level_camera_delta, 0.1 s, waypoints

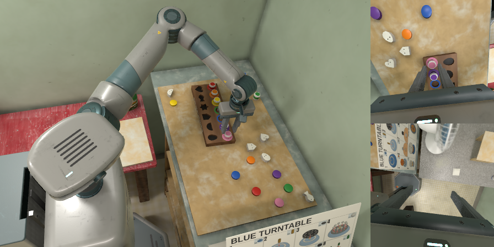R 218 548 -144, 0 100 0, 24 0 -97, 128. L 243 947 667, 0 100 3, -98 0 -17, 37. Base. Camera 1888, 5 81 59, 100 -6 0

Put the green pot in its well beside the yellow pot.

R500500500 L532481545492481498500 B500500500
